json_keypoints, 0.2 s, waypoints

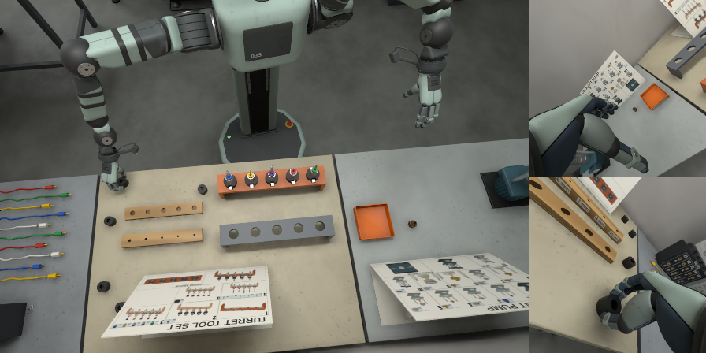R 311 -602 23, 0 0 -100, 90 -43 0, 27, tips 13 19 104, 20 58 105, 5 58 105, -8 34 50. L 430 344 355, 0 0 -100, -100 0 0, 81, tips 13 10 103, 18 -89 104, 3 -89 105, -11 -90 102. Base. Camera 785 -162 1087, -33 7 -94, 23 97 0
{"right": {"points": [311.1, -602.1, 143.4, 290.4, -592.1, 23.4, 332.6, -612.5, 23.5], "thumb": [12.8, 18.6, 104.3], "index": [20.1, 57.5, 105.1], "middle": [5.2, 58.5, 105.1], "ring": [-8.5, 34.1, 50.0]}, "left": {"points": [429.8, 344.0, 474.7, 379.3, 344.1, 354.8, 479.9, 344.1, 354.6], "thumb": [12.6, 10.3, 103.3], "index": [17.7, -89.0, 104.3], "middle": [3.4, -89.5, 105.3], "ring": [-10.5, -90.1, 102.1]}, "base": [0.0, 0.0, 0.000]}

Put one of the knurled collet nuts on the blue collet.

{"right": {"points": [314.6, -591.7, 167.0, 299.8, -586.2, 47.0, 329.7, -597.3, 47.0], "thumb": [13.7, 33.1, 100.7], "index": [18.9, 49.1, 103.1], "middle": [5.1, 51.1, 102.9], "ring": [-8.5, 34.6, 49.2]}, "left": {"points": [429.8, 344.0, 474.8, 379.2, 343.9, 354.9, 479.8, 343.9, 354.7]}, "base": [0.0, -0.2, 0.000]}
